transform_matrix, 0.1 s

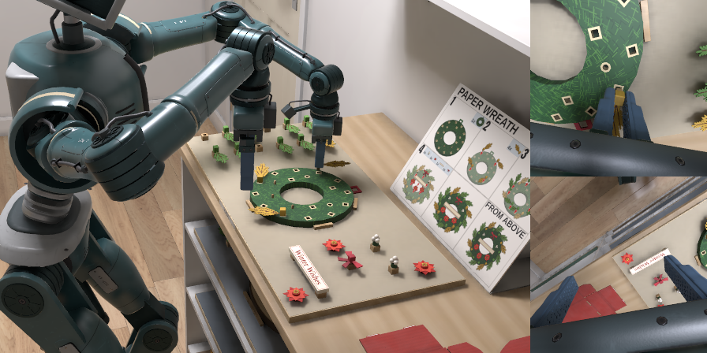R 363 -235 1150, 0 0 -100, 0 100 0, 110. L 531 237 907, -1 1 -100, 8 100 1, 12. Base. Camera 372 -1370 1778, 2 87 -50, 100 0 3
right matrix: -1.000 0.000 0.000 0.363 0.000 1.000 0.000 -0.235 0.000 0.000 -1.000 1.150; gripper: 0.110
left matrix: -0.996 0.083 -0.010 0.531 0.083 0.996 0.011 0.237 0.010 0.010 -1.000 0.907; gripper: 0.012
base: 0.000 0.000 0.000

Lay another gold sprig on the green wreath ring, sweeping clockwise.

right matrix: -1.000 0.000 0.000 0.363 0.000 1.000 0.001 -0.235 0.000 0.001 -1.000 1.150
left matrix: -0.996 0.084 -0.009 0.531 0.084 0.996 0.010 0.237 0.010 0.009 -1.000 0.905
